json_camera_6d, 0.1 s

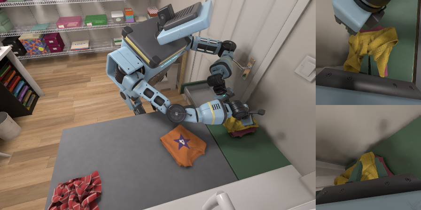R 554 88 858, 74 33 58, -3 89 -46, 37. L 447 20 912, 54 79 29, -84 48 25, 3. Base. Camera 1553, 0 -69 -73
{"right": {"position": [0.554, 0.088, 0.858], "rotation": [0.669, -0.326, -0.668, -0.027, 0.888, -0.459], "gripper": 0.037}, "left": {"position": [0.447, 0.020, 0.912], "rotation": [-0.057, 0.375, -0.925, -0.840, 0.483, 0.248], "gripper": 0.003}, "base": [0.000, 0.000, 0.000]}

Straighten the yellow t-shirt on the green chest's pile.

{"right": {"position": [0.559, 0.087, 0.862], "rotation": [0.670, -0.454, -0.587, 0.071, 0.826, -0.559], "gripper": 0.036}, "left": {"position": [0.447, 0.020, 0.912], "rotation": [-0.058, 0.376, -0.925, -0.839, 0.483, 0.249], "gripper": 0.000}, "base": [0.000, 0.000, 0.000]}
